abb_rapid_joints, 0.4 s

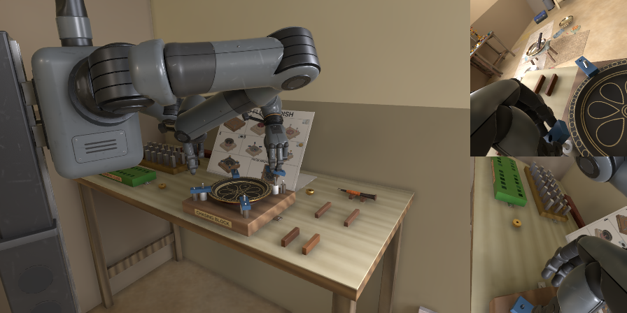R joints 89 45 -105 138 33 -44 68, 328 100 152, 0 0 -100, 37 93 0, 37, tips 17 20 123, 26 73 124, 6 73 125, -13 40 67. L joints 57 28 -46 79 92 -84 -62, 564 -10 135, -1 0 -100, 39 92 0, 17, tips 17 -29 123, 25 -65 125, 6 -62 124, -14 -43 56. Torso joints 686. Base. Camera -26 -775 469, 48 82 -29, 85 -52 -4
T_ROB_R: MoveAbsJ [88.7,45.1,-104.8,137.8,32.9,-43.6,67.9], vmax, fine, tool0;
T_ROB_R: g_MoveTo 36.7;
T_ROB_R: Set_thumb [17.0,20.0,123.4];
T_ROB_R: Set_index [25.9,73.3,124.4];
T_ROB_R: Set_middle [5.6,73.1,124.5];
T_ROB_R: Set_ring [-13.1,40.0,66.6];
T_ROB_L: MoveAbsJ [56.9,27.6,-45.9,79.0,92.1,-83.9,-62.0], vmax, fine, tool0;
T_ROB_L: g_MoveTo 17.4;
T_ROB_L: Set_thumb [16.6,-29.5,122.8];
T_ROB_L: Set_index [25.1,-64.7,124.7];
T_ROB_L: Set_middle [5.6,-62.1,123.8];
T_ROB_L: Set_ring [-13.6,-43.0,56.1];
Set_torso [685.9];
Set_base [0.0,0.0,0.0];

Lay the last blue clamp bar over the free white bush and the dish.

T_ROB_R: MoveAbsJ [88.6,45.3,-104.8,137.9,32.7,-43.4,67.8], vmax, fine, tool0;
T_ROB_R: g_MoveTo 36.6;
T_ROB_R: Set_thumb [17.1,20.0,123.5];
T_ROB_R: Set_index [25.7,73.4,124.4];
T_ROB_R: Set_middle [5.6,72.5,124.5];
T_ROB_R: Set_ring [-13.2,40.0,66.7];
T_ROB_L: MoveAbsJ [57.7,26.3,-46.1,77.3,92.2,-84.4,-63.5], vmax, fine, tool0;
T_ROB_L: g_MoveTo 2.5;
T_ROB_L: Set_thumb [17.8,-43.0,118.7];
T_ROB_L: Set_index [24.1,-54.8,121.8];
T_ROB_L: Set_middle [5.6,-57.9,121.9];
T_ROB_L: Set_ring [-13.4,-43.2,56.1];
